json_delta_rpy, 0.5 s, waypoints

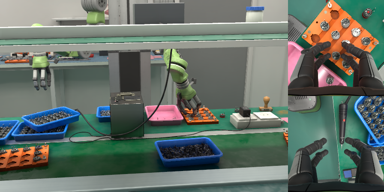R 433 -444 157, 0 1 -100, 100 -7 0, 47, tips 18 -31 146, 18 31 146, -18 31 146, -18 -31 146. L 556 268 38, -25 33 -91, 78 62 1, 27, tips 18 22 147, 18 -21 147, -18 -22 147, -18 22 147. Base. Camera 1971 -67 525, -96 7 -27, 8 100 -1

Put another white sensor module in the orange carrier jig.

{"right": {"position": {"x": -0.1, "y": 0.0, "z": 0.0}, "thumb": {"thumb_x": 0.0, "thumb_y": -0.6, "thumb_z": 0.1}, "index": {"index_x": 0.0, "index_y": 0.4, "index_z": 0.0}, "middle": {"middle_x": 0.0, "middle_y": 0.2, "middle_z": -0.2}, "ring": {"ring_x": 0.0, "ring_y": -0.8, "ring_z": 0.1}}, "left": {"position": {"x": 8.6, "y": -33.6, "z": 31.3}, "rotation": {"roll": -2.5, "pitch": -1.7, "yaw": -2.5}, "grip": 0.22, "thumb": {"thumb_x": 0.0, "thumb_y": -0.4, "thumb_z": 0.1}, "index": {"index_x": 0.0, "index_y": -0.4, "index_z": 0.1}, "middle": {"middle_x": 0.0, "middle_y": 0.3, "middle_z": -0.6}, "ring": {"ring_x": 0.0, "ring_y": 0.1, "ring_z": -0.1}}}
